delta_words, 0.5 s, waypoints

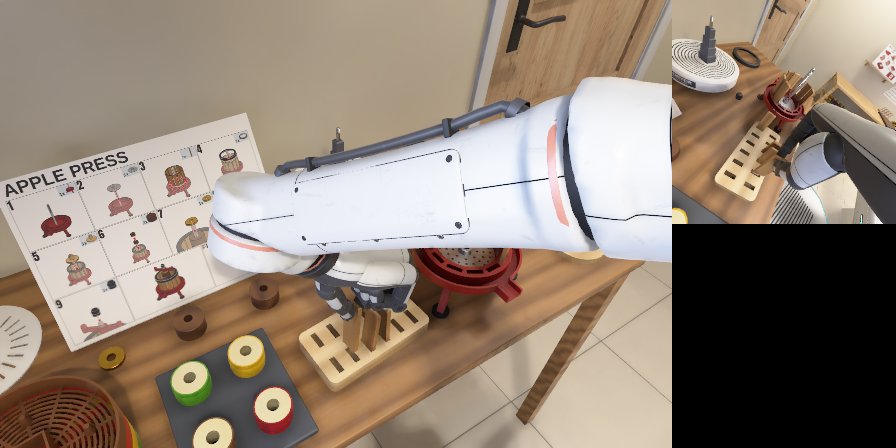R 26 546 407, 0 100 0, 81 0 59, 0, tips 21 53 176, 24 77 178, 9 62 96, -14 57 86, -30 57 77. Base. Camera 711, 0 69 72, 100 0 0

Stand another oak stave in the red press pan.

R right 57 up 92 away 30 ccw 24t502516495i502484493m500501494r499502494l500501496 B500500500
